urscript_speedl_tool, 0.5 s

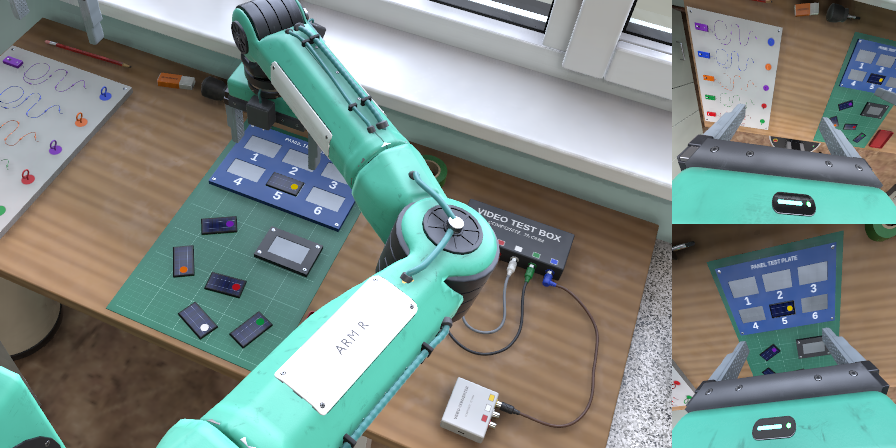R -64 796 754, 0 100 1, 91 1 -41, 110. L -353 655 841, 0 100 0, 91 0 -41, 110. Camera 912, 2 79 61, 100 -3 0

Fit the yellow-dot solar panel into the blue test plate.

speedl(in_tool([-0.002, 0.000, -0.003, 0.00, 0.00, 0.00]), a=5) # right
rq_move(1) # right
speedl(in_tool([0.000, 0.000, 0.000, 0.00, 0.00, 0.00]), a=5) # left
rq_move(0) # left
